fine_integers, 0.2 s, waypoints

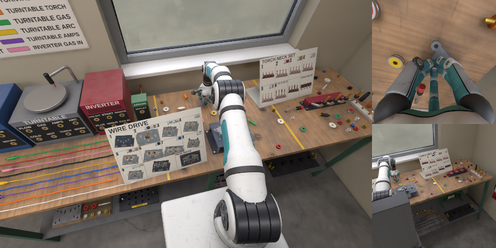R 772 -140 880, 0 0 -100, 79 -61 0, 3, tips 0 -9 146, 9 -2 147, 6 9 146, -6 8 146, -9 -3 146. Base. Camera 17 169 1702, 59 -14 -80, -23 -97 0
77249,-14008,87984,28219,13788,-71,338,0,-893,14601,939,-228,14657,553,867,14595,-580,799,14586,-880,-250,14613,0,0,0

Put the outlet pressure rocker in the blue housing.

77254,-14006,88038,28217,13787,-66,2598,0,1595,12784,-2374,744,11756,-1393,-1925,11690,1388,-1954,11742,2423,748,11711,4,-9,0
